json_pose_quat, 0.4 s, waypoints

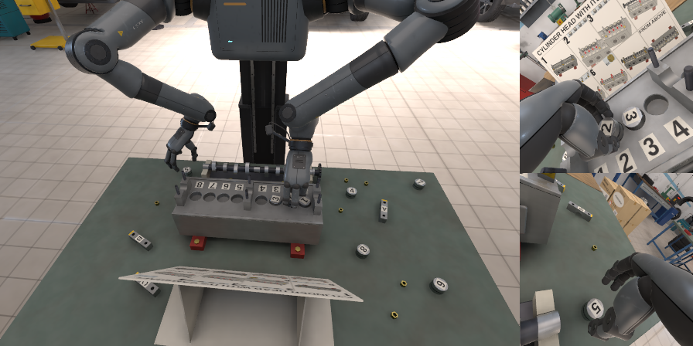R 213 -275 57, 0 1 -100, 71 -71 0, 60, tips 17 9 123, 27 85 125, 6 85 125, -13 40 67. L 424 116 143, 1 -1 -100, -100 1 -1, 28, tips 16 -24 123, 25 -68 124, 6 -69 124, -14 -43 56. Base. Camera 917 85 704, -72 -8 -69, -9 100 -2
{"right": {"position": [0.213, -0.275, 0.057], "rotation": [0.003, -0.924, -0.383, -0.003], "gripper": 0.060, "thumb": [0.017, 0.009, 0.123], "index": [0.027, 0.085, 0.125], "middle": [0.006, 0.085, 0.125], "ring": [-0.013, 0.040, 0.067]}, "left": {"position": [0.424, 0.116, 0.143], "rotation": [0.003, 0.704, -0.710, 0.007], "gripper": 0.028, "thumb": [0.016, -0.024, 0.123], "index": [0.025, -0.068, 0.124], "middle": [0.006, -0.069, 0.124], "ring": [-0.014, -0.043, 0.056]}, "base": [0.000, 0.000, 0.000]}

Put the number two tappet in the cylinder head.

{"right": {"middle": [0.006, 0.086, 0.125], "ring": [-0.013, 0.040, 0.066]}, "left": {"position": [0.424, 0.116, 0.134], "gripper": 0.013, "thumb": [0.018, -0.036, 0.121], "index": [0.025, -0.063, 0.123], "middle": [0.006, -0.063, 0.122], "ring": [-0.013, -0.043, 0.056]}}
